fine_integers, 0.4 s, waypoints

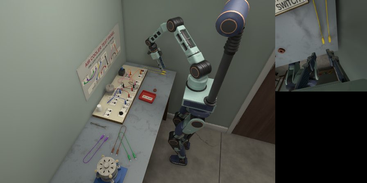R 349 -314 104, -46 3 -89, -5 -100 -1, 44. Base. Camera 92 1092 1245, 24 -65 -72, -95 -32 -2
34930,-31397,10420,-30316,674,7387,4398,0,0,0

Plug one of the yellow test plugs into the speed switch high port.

34882,-31376,10454,-30329,675,7388,4398,-9,-1868,0
